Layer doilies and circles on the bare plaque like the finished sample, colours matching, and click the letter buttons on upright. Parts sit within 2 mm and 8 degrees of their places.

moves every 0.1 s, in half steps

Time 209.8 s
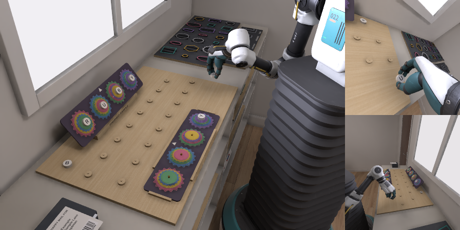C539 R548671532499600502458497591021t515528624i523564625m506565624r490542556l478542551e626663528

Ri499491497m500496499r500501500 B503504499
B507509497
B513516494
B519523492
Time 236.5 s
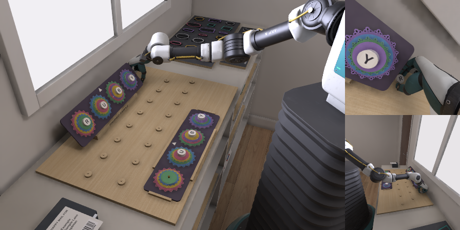C539 R464688547498600501412497548027t515524625i524566626m506567626r490540566l478539560e563631509

Rt501509498i500497499m500497499r500500499l500500499
Rt501515496i499495498m500495498r500500497l501500497
Rt501517496i499493499m500493498
Rr500500497l501501497
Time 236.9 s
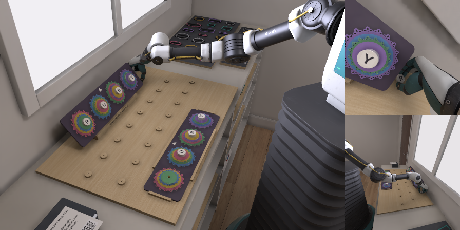C539 R464688547498600501412497548022t515528624i524564625m506565625r490540563l479539557e563631509

Rr500500497l501500497
Rr500500497l500500498
R502494498i499494498r500500497l500500498
R502488498r500500497l500500498
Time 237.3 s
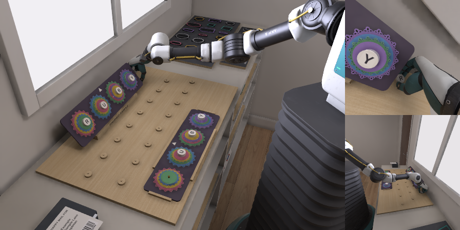C539 R464688547498600501412497548021t515528624i524564625m506565625r490540560l479539554e564631509

R502476498
R502464498r500501498l500501498
R504452499
R507446495
